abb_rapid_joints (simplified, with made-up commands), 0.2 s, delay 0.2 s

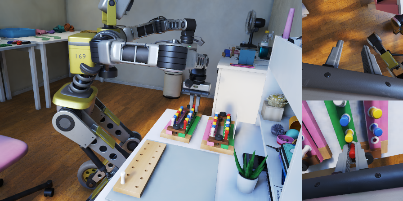R joints 96 41 -104 105 -89 79 -4, 431 -157 56, 0 0 -100, -92 38 0, 11. L joints 105 37 -92 104 104 -94 -168, 418 127 182, 0 0 -100, -83 -56 0, 39. Torso joints 227. Base. Camera 199 -1128 448, 4 94 -35, 100 -2 5
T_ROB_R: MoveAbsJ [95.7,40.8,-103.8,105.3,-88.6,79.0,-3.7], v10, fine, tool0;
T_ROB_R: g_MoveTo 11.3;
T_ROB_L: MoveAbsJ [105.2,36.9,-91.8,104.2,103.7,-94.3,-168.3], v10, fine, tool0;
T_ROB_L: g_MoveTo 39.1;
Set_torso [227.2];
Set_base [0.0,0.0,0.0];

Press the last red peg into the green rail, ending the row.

T_ROB_R: MoveAbsJ [95.0,40.6,-104.1,105.0,-89.2,78.4,-3.7], v20, fine, tool0;
T_ROB_R: g_MoveTo 0.3;
T_ROB_L: MoveAbsJ [105.2,36.8,-91.8,104.1,103.7,-94.3,-168.3], v10, fine, tool0;
